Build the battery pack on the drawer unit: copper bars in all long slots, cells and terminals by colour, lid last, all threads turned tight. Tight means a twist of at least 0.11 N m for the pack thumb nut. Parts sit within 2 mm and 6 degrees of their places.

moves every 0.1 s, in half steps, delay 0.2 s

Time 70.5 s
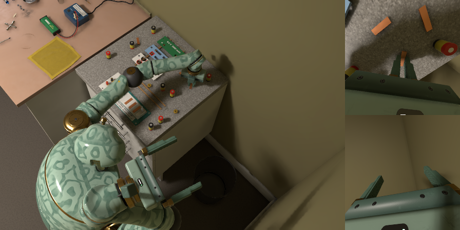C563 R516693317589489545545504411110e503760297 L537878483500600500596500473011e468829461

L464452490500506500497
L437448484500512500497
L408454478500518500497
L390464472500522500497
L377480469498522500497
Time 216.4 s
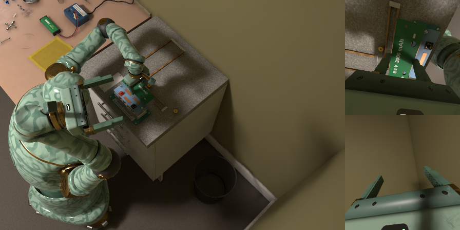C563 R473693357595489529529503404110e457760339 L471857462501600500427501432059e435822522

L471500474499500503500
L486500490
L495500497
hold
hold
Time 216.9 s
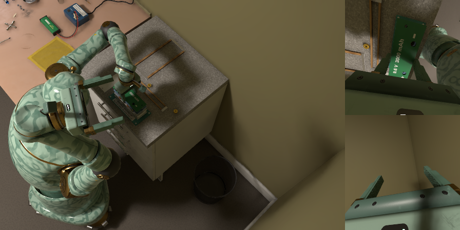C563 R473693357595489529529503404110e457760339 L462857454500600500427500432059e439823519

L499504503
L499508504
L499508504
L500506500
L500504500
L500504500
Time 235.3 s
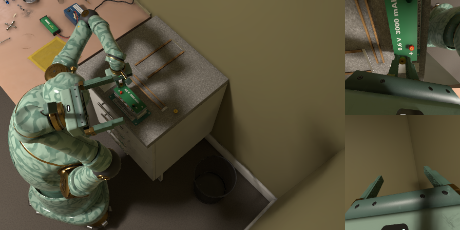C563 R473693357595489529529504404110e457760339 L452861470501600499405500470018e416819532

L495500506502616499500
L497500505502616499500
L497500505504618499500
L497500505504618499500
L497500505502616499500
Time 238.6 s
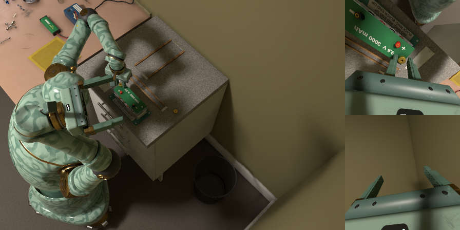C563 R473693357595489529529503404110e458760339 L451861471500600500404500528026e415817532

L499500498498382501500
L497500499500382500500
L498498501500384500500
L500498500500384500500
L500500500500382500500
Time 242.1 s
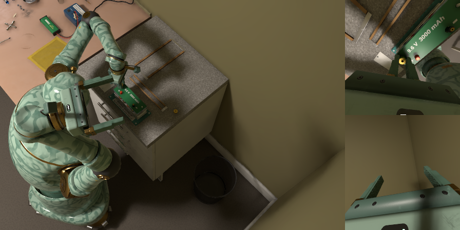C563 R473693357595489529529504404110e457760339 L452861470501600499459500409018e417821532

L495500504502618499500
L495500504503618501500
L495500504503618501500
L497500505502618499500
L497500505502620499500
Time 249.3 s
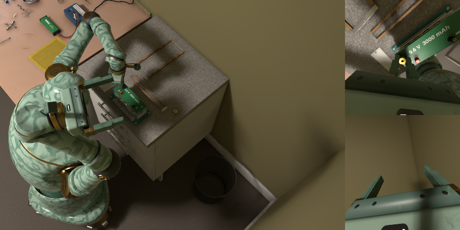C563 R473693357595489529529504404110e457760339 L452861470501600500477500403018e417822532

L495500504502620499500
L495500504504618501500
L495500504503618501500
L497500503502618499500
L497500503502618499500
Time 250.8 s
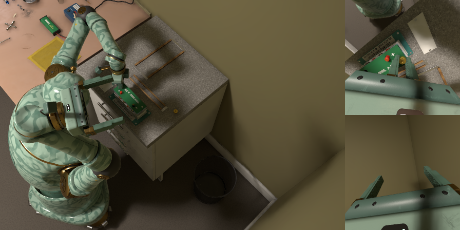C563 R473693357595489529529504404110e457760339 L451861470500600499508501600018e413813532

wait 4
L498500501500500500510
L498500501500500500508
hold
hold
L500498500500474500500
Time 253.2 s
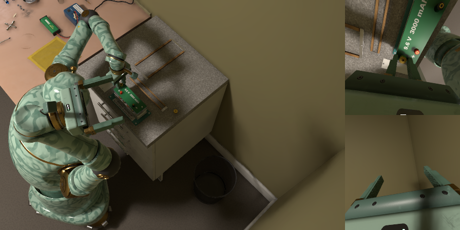C563 R473693357595489529529503404110e457760339 L451861471500600500444500417026e416820532

L500498500500382500500
L500500500498382501500
L500500500500384500500
L498500501500384500500
L497498499500382500500
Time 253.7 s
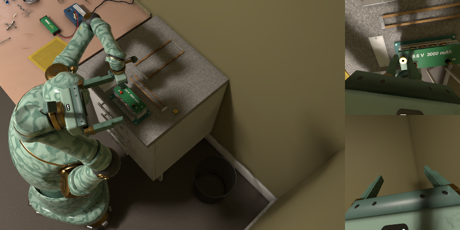C563 R473693357595489529529503404110e457760339 L451861471500600499547499412026e418825532

L497498499500382500500
L499500498500384500500
L500500500498384501500
L500500500498384501500
L500500500500384500500
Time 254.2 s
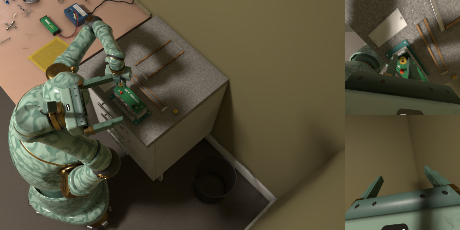C563 R473693357595489529529503404110e457760339 L451861470500600500600500501026e420829531

L499500498500408500485
L497498499500456500500
L498498501500488500500
hold
L498498501500526500500
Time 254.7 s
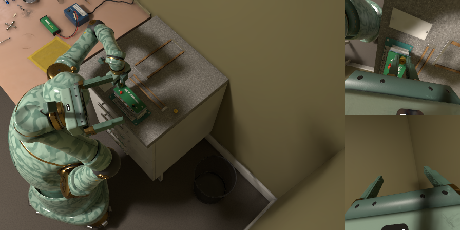C563 R473693357595489529529504404110e457760339 L451861470500600500565500576018e422834530

L498498501500570500500
L498498501500602500500
L498498501502612499500
L497498499502614499500
L497498499502614499500
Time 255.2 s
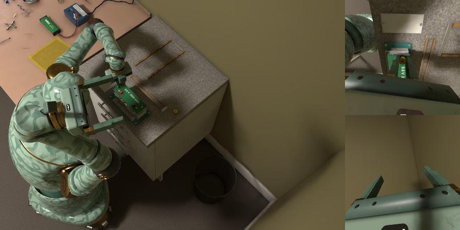C563 R473693357595489529529503404110e457760339 L451861471500600499591500542018e420832531

L497498499502614499500
L496498499502614499500
L496498499500612500500
L496498499500614500500
L494498500500614500500
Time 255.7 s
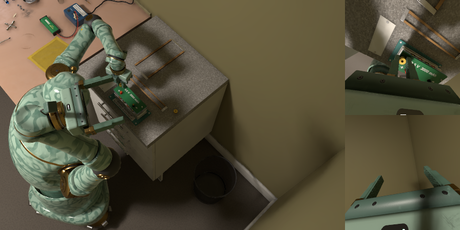C563 R473693357595489529529503404110e457760339 L452862471500600500582499443018e419826532

L494498500502614499500
L494498502502614499500
L494498502503614501500
L494498502503614501500
L494498502503614501500
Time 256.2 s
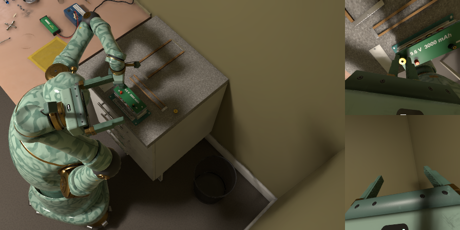C563 R473693357595489529529504404110e457760339 L452862470501600499492499400018e417822532

L495498504503612501500
L495498504502612499500
L495498504502602499500
L495498504503584501500
L495498504503572501500
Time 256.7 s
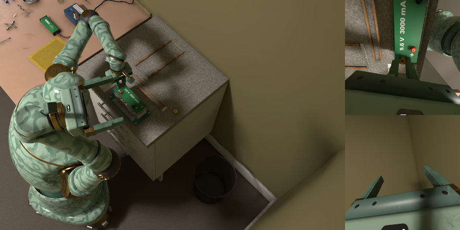C563 R473693357595489529529504404110e457760339 L452862470501600499410500456018e416819532

L495498506502568499500
L497498505502566499500
L497498505502564499500
L497498505502566499500
L497498505502566499500
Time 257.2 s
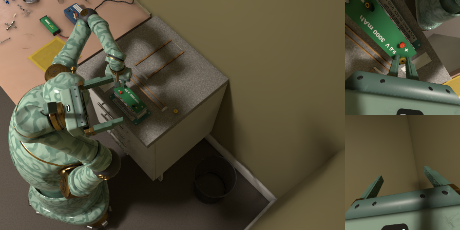C563 R473693357595489529529504404110e457760339 L452862470501600499403501523018e415817532

L497498505502566499500
L497498505502564499500e495484497
L497498505502556499500
L498500501500494500500
hold
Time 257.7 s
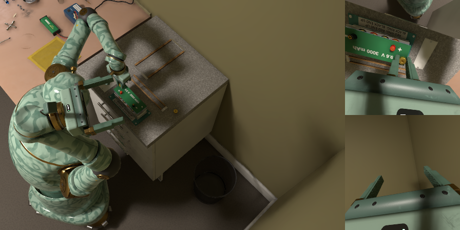C563 R473693357595489529529504404110e457760339 L451862470500600499432501573018e414815532

L498500501500488500500
hold
hold
L498500501500520500500
L498500501500540500500
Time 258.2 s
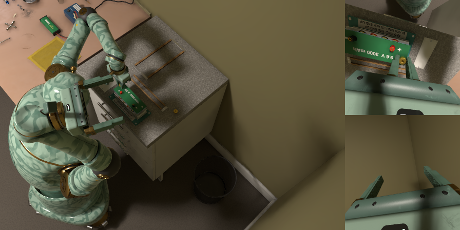C563 R473693357595489529529504404110e457760339 L451862470500600499431501572018e414815532

L498500501500550500500
L498500501502548499500
L498500501502530499500
L498498501500512500500
hold
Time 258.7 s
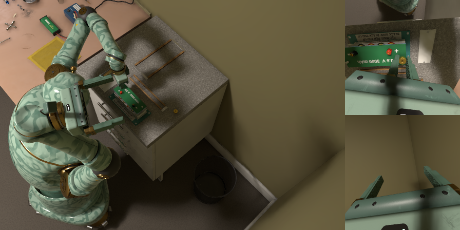C563 R473693357595489529529504404110e457760339 L451862470500600499458501591019e414815532

hold
L500498500499502498510
L500498500500502500507
L498500501500500500500
hold
L500496500
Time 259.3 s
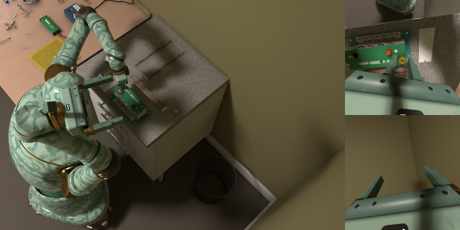C563 R473693357595489529529503404110e457760339 L451862470500600499461501592029e414814532

L500480500
L501468497
L511472495
L526484490500500500507
L552494479500498500500
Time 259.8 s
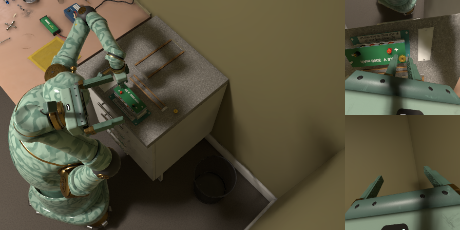C563 R473693357595489529529503404110e457760339 L452858470500600499461501592026e414813532

L576502470500496500500
L594510464502496499500
L601516462502496499500
L605520461499494498500
L605520461499494498500
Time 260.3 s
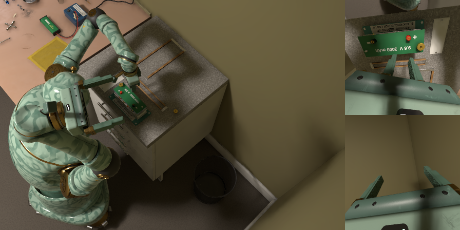C563 R473693357595489529529504404110e457760339 L467857464500600499459501591033e428810524

L605520461501496497500
L605520459501496497500
L605518459501496497500
L601520462501496497500
L587520469499496498500
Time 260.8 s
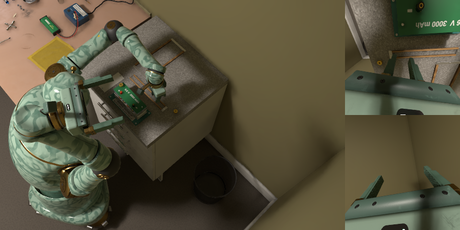C563 R473693357595489529529504404110e457760339 L496862454499600500455500589033e448811508

L566524475499496498500
L539528486
L517528495
L504518499
hold
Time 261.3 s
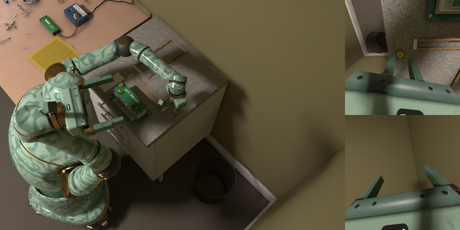C563 R473693357595489529529504404110e457760339 L516869446499600500452500588033e459814491

hold
hold
L501518496499500498497
L502534493
L501534496
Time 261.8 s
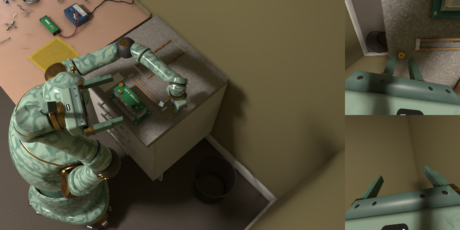C563 R473693357595489529529503404110e457760339 L516871446500600500452500588032e460816491

L499520498502500499500
L498510501
L500504500500500500481
hold
hold
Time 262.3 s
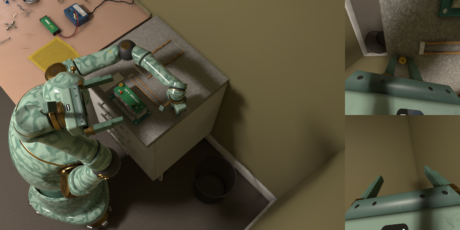C563 R473693357595489529529504404110e457760339 L517878445500600500452500588019e460820490

hold
L498498501500498500500
L496482499500490500500
L491466499500478500500
L483460499500460500500
L475466500500442500500e492494515
L470474497499430498500
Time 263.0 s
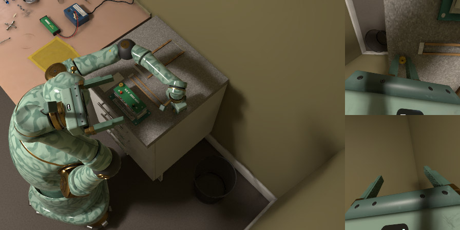C563 R473693357595489529529504404110e457760339 L516875445500600500445500583019e460818491

L468482498500422500500
L468482498498420501500
L468482498498420501500
L468484498500420500500
L468484498500418500500
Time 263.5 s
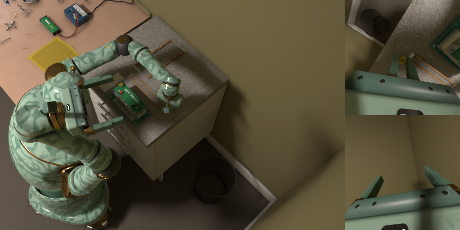C563 R473693357595489529529503404110e457760339 L508868444500600500406500533019e457817496

L468484498498418501500e494514514
L468484498498420501500
L468484498500420500500
L468484498500420500500
L468484498500420500500
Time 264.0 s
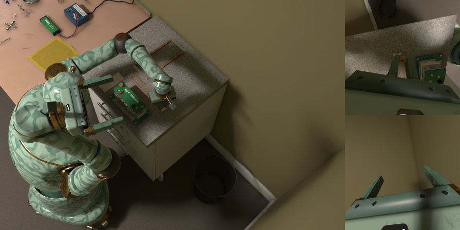C563 R473693357595489529529503404110e457760339 L500864444500600500408500460019e455820500

L468484498500420500500
L470484497500418500500e498516507
L470484497500418500500
L468484498498420501500
L468484498498420501500
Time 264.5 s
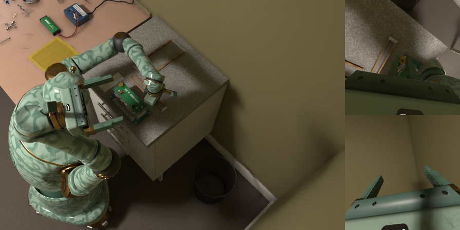C563 R473693357595489529529504404110e457760339 L492860443501600500461501408019e454822502

L468486498500420500500e495502506
L468488498500420500500e495496506
L468488498500420500500e494496508
L470490499498424501500e495496506
L474490498498436501500e495494506
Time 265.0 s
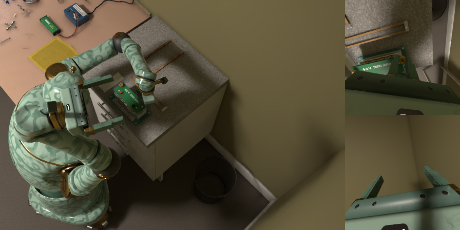C563 R473693357595489529529503404110e457760339 L483856443501600500534500406019e453824504

L479492498500450500500
L487498500501468502500
L494504500501486502500
hold
hold
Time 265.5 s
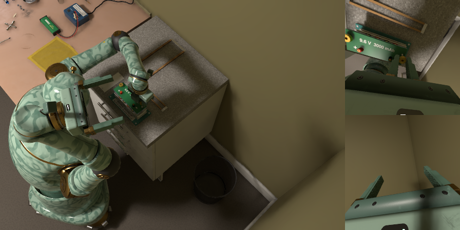C563 R473693357595489529529504404110e457760340 L477854442500600500577500436019e452824505

hold
L499510498
L499520498
L500520500
L500512500
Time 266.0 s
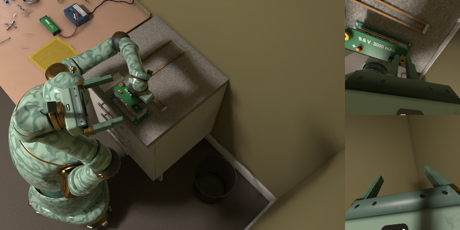C563 R473693357595489529529503404110e457760340 L477856442500600500578500437019e452825505

L500508500
L500508500
L500508500
L498506501
L497504499
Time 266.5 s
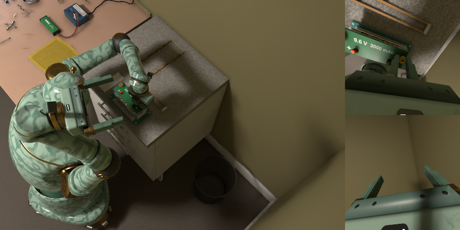C563 R473693357595489529529503404110e457760340 L477860442500600501578500437019e452827506

hold
hold
L497502499500548500500
L497502499500596500500
L497502499500616500500
L498502501503618501500
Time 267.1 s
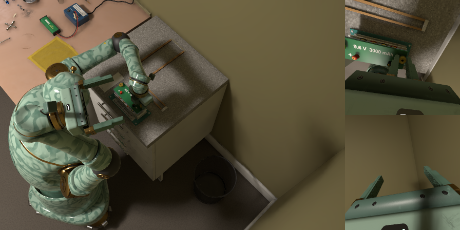C563 R473693357595489529529503404110e457760340 L477860442500600500561500421019e452827506

L498502501503620501500e495478504
L498502501503620501500
L498502501501618502500
L498502501500618500500
L498502501502618499500
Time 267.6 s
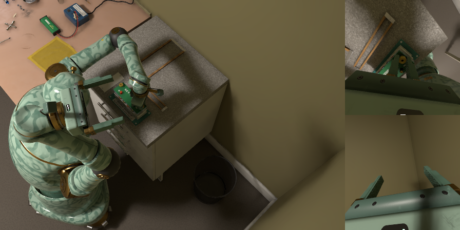C563 R473693357595489529529504404110e457760340 L477860442500600500458500409019e450820507

L498502501503618501500
L498502501503618501500
L498502501502618499500
L498502501502618499500
L499502503503618501500
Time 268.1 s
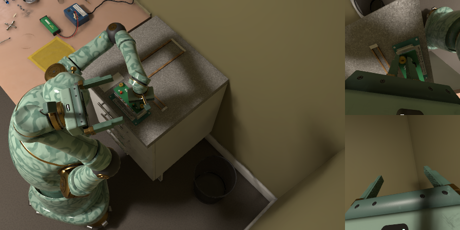C563 R473693357595489529529504404110e457760340 L477860442500600500400500495019e448813508

L499500503503618501500e496486499
L499498503503618501500
L500496500502618499500
L500496500502610499500
L500496500502570499500
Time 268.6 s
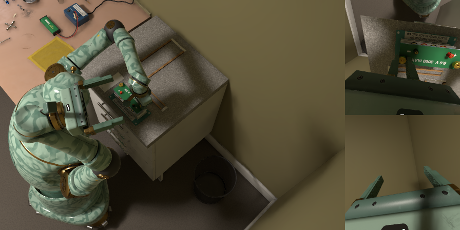C563 R473693357595489529529503404110e457760339 L477860442500600500450500587019e447808508

hold
hold
L500496500500500500500
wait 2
L500498500502500499510
L500500500502492499507
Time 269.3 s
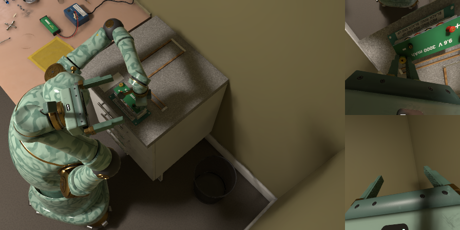C563 R473693357595489529529503404110e457760339 L477860442500600500489500599019e446806507

L498500501500452500500
L498500501498406501500
L498500501498384501500
L500500500499382498500
L500500500499382498500
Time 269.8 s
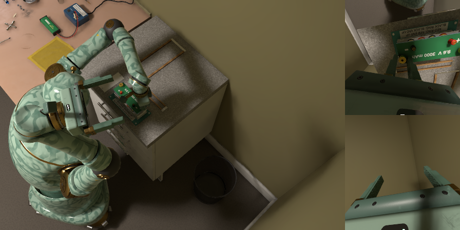C563 R473693357595489529529503404110e457760339 L477860442500600500455500590026e447807507

L497500499500382500500e508524500
L497500499500382500500
L499500498499382498500
L498498501499382498500
L498498501497380499500
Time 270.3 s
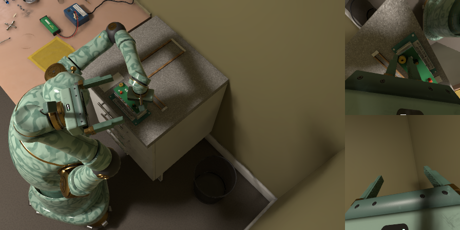C563 R473693357595489529529503404110e457760339 L477860442500600501400500501026e448812508

L500500500497380499500
L500500500500382500500e510530497
L497498499500382500500
L497498499500382500500
L500500500499382498500
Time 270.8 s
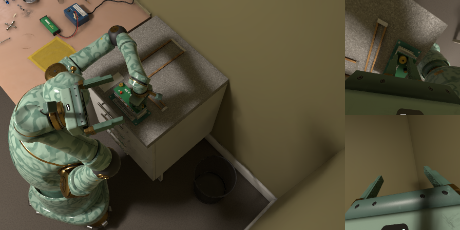C563 R473693357595489529529504404110e457760339 L477860442500600500454501411026e450818508

L500500500499380498500
L498500501498382501500
L497500499498382501500
L499500498500382500500
L499498498500382500500e503506495
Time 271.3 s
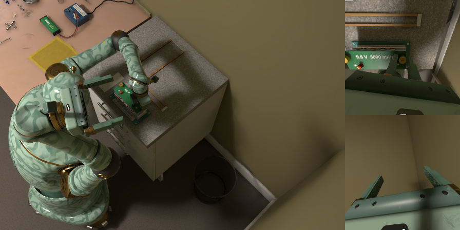C563 R473693357595489529529504404110e457760340 L477860442500600500559500419026e451825507

L500498500499382498500e498494501
L498498501499382498500e499500503
L498500501500382500500e502504499
L500500500498388501489
L500498500500430500500
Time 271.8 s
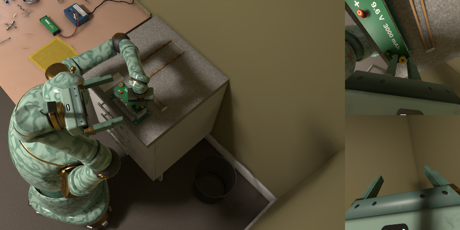C563 R473693357595489529529503404110e457760339 L477860442501600500599499516026e452828506

L498498501500474500500
hold
L498500501500508500495
L498500501500550500500
L500500500500594500500
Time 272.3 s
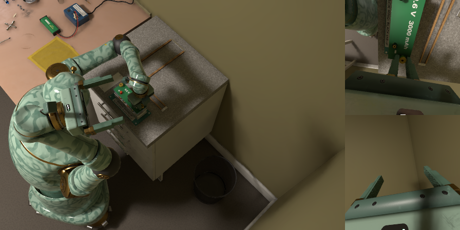C563 R473693357595489529529504404110e457760340 L477860442500600500576500565019e453830505

L500500500502614499500
L498500501502616499500
L498500501502618499500
L498500501502618499500
L498500501502618499500
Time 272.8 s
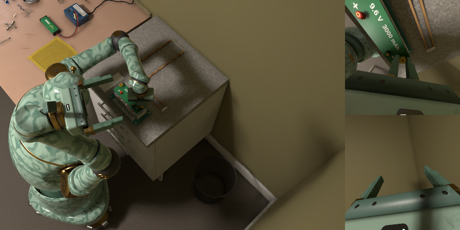C563 R473693357595489529529503404110e457760340 L477860442500600500600500492018e451824507

L498500501502616499500
L498500501503616501500
L498500501503616501500
L498500501502618499500
L498500501502618499500
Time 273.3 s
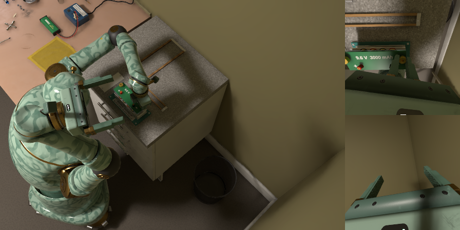C563 R473693357595489529529504404110e457760340 L477860442500600500539500408018e449816508

L498500501503618501500
L498500501503616501500
L498500501502616499500
L498498501500618500500
L498498501503618501500
